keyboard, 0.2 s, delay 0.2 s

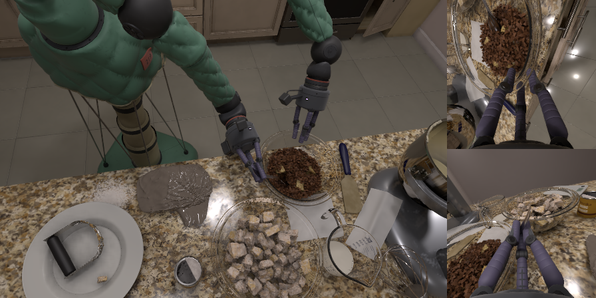R 137 621 284, 33 4 -94, -89 -33 -33, 6. L 280 663 439, -9 82 -57, -76 31 57, 25. Camera 734, 6 86 50, 100 -7 0

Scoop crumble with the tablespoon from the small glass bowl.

R> a2 f3 s1 i1 l6 x6 L> x24
